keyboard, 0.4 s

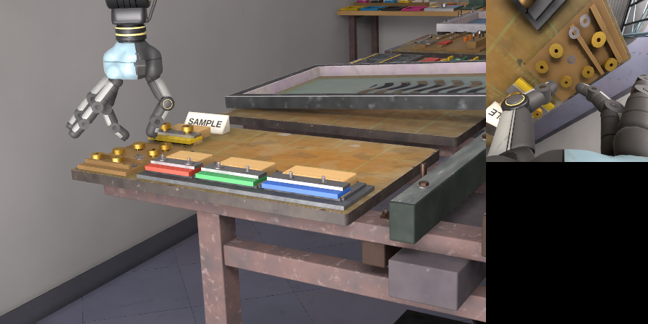R -234 378 1572, -3 100 0, -97 -3 -24, 32, tips 0 -29 176, 30 123 159, 0 26 178, -30 125 156. Base. Camera 431, -2 28 96, 100 6 0

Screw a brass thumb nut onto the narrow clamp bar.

> a1 f10
